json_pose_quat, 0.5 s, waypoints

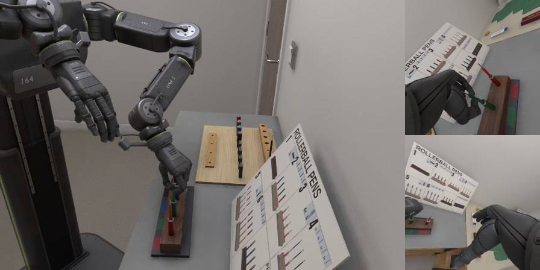R 510 -148 349, 0 0 -100, 100 0 0, 81, tips 13 -10 103, 18 89 104, 3 90 105, -11 90 102, -24 88 86. L 550 22 113, 7 0 -100, -99 9 -7, 2, tips 14 -28 90, 16 -46 92, 6 -38 53, -8 -35 47, -18 -35 42. Base. Camera 977 -480 616, -51 73 -46, 81 58 2
{"right": {"position": [0.510, -0.148, 0.349], "rotation": [0.001, -0.708, -0.706, 0.001], "gripper": 0.081, "thumb": [0.013, -0.010, 0.103], "index": [0.018, 0.089, 0.104], "middle": [0.003, 0.090, 0.105], "ring": [-0.011, 0.090, 0.102], "little": [-0.024, 0.088, 0.086]}, "left": {"position": [0.550, 0.022, 0.113], "rotation": [0.025, -0.672, 0.739, -0.025], "gripper": 0.002, "thumb": [0.014, -0.028, 0.090], "index": [0.016, -0.046, 0.092], "middle": [0.006, -0.038, 0.053], "ring": [-0.008, -0.035, 0.047], "little": [-0.018, -0.035, 0.042]}, "base": [0.000, 0.000, 0.000]}

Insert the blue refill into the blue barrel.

{"right": {"rotation": [0.001, -0.708, -0.706, 0.000]}, "left": {"position": [0.558, 0.046, 0.162], "rotation": [0.022, -0.699, 0.714, -0.024], "gripper": 0.007, "thumb": [0.014, -0.025, 0.091], "index": [0.015, -0.053, 0.092], "middle": [0.006, -0.037, 0.061], "ring": [-0.008, -0.034, 0.052], "little": [-0.018, -0.034, 0.047]}}
